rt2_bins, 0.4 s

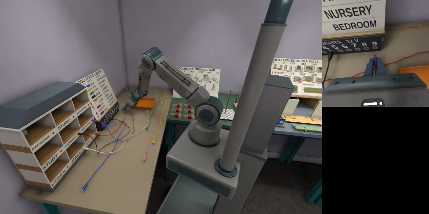R 713 -81 836, 64 27 -72, 38 -93 -1, 11. Base. Camera -57 652 1426, 45 -75 -49, -86 -52 2

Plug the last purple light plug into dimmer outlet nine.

0 143 133 130 128 128 130 255 128 128 128
